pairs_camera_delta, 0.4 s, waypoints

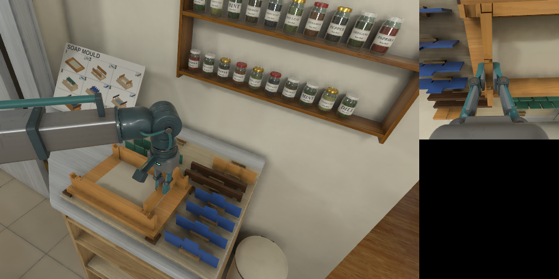R -136 136 688, -14 80 59, -90 -35 27, 11. Camera 639, 13 -79 -60

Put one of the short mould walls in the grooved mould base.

position x=-4 y=+25 z=+19 rotation rx=+0.0 ry=+0.0 rz=-0.1 grip=-11
